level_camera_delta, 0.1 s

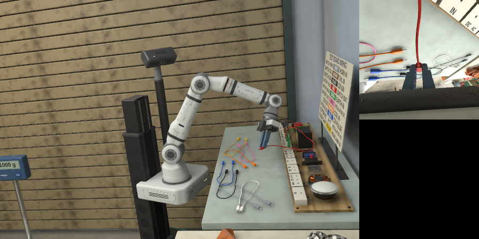R 327 609 1695, -39 79 -46, 43 -29 -86, 11. Base. Camera 1534, -3 25 97, 99 12 0

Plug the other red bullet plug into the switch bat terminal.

R525479548483501469489 B500500500
